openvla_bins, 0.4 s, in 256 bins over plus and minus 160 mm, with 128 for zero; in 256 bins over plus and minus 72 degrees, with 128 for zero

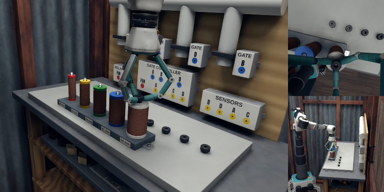R -15 31 599, -8 94 33, 50 32 -80, 21, tips 0 -17 167, 15 8 167, -15 8 167. Base. Camera 1196, 7 -94 -32

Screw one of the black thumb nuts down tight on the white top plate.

128 128 129 133 64 106 41 128 124 129 132 130 129 124 130 128 128 128 128
